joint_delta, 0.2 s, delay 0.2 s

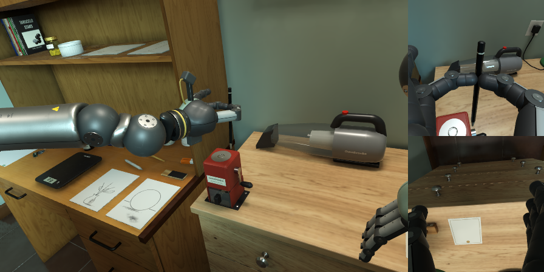R joints 126 26 -129 78 -76 35 45, 618 -255 112, 0 0 -100, 0 100 0, 126, tips 0 -75 145, 23 74 147, 0 74 147, -23 74 147. L joints 117 43 -115 107 -16 -41 -150, 761 122 273, 96 -24 -15, -24 -97 0, 0, tips 0 11 128, 23 -78 145, 0 -6 131, -23 -86 142. Torso joints 561. Camera 232 -174 518, 72 52 -46, 51 -84 -16

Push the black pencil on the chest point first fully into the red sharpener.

R501499500499499501499500 L493519453558591314471501t500487491i500500500m500522483r500496497 T499
